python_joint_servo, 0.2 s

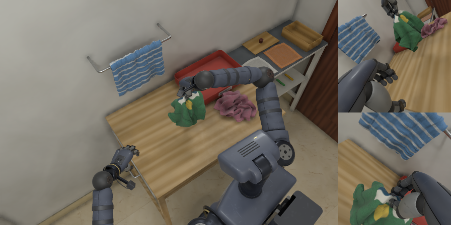R joints 117 39 -77 104 81 -103 71, 514 -155 1115, 0 0 -100, 98 -18 0, 0, tips 16 46 122, 22 59 126, 4 56 124, -13 52 121, -28 53 109. L joints 87 71 -68 110 122 -57 -29, 490 202 1014, 14 -32 -94, -40 85 -35, 45, tips 15 -17 124, 21 -77 125, 4 -77 125, -13 -78 122, -28 -80 109. Torso joints 561. Base. Camera -59 385 2099, 47 -35 -81, -68 -73 -8
right.servo_j([2.037, 0.681, -1.352, 1.812, 1.417, -1.805, 1.242])
right.gripper.move(0.000)
right.move_thumb(0.016, 0.046, 0.122)
right.move_index(0.022, 0.059, 0.126)
right.move_middle(0.004, 0.056, 0.124)
right.move_ring(-0.013, 0.052, 0.121)
right.move_little(-0.028, 0.053, 0.109)
left.servo_j([1.512, 1.239, -1.182, 1.918, 2.121, -0.987, -0.507])
left.gripper.move(0.045)
left.move_thumb(0.015, -0.017, 0.124)
left.move_index(0.021, -0.077, 0.125)
left.move_middle(0.004, -0.077, 0.125)
left.move_ring(-0.013, -0.078, 0.122)
left.move_little(-0.028, -0.080, 0.109)
torso.move(0.561)
base.move(0.000, 0.000, 0.000)

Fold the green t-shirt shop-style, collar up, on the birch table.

right.servo_j([2.082, 0.623, -1.415, 1.850, 1.459, -1.779, 1.353])
right.move_thumb(0.021, 0.079, 0.100)
right.move_index(0.020, 0.034, 0.114)
right.move_middle(0.005, 0.046, 0.119)
right.move_ring(-0.013, 0.051, 0.121)
left.servo_j([1.514, 1.238, -1.181, 1.916, 2.121, -0.990, -0.506])
left.move_index(0.021, -0.076, 0.125)
left.move_ring(-0.013, -0.077, 0.121)
torso.move(0.559)
